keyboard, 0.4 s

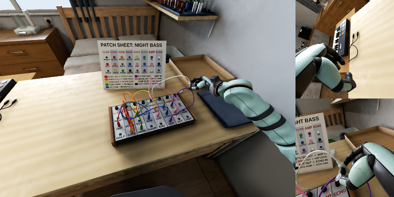R 213 348 416, -75 59 30, 37 0 93, 1, tips 15 29 90, 16 47 91, 5 38 53. L -580 311 201, -10 98 -14, 80 0 -60, 12, tips 14 -22 91, 14 -57 91, 5 -37 62. Base. Head -9 37. Camera 1320, 2 74 68, 100 -3 0

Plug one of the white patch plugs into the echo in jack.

R> a16 f59 s16 i3 e3 j6 x1 thumb -1 -2 1 index 0 2 1
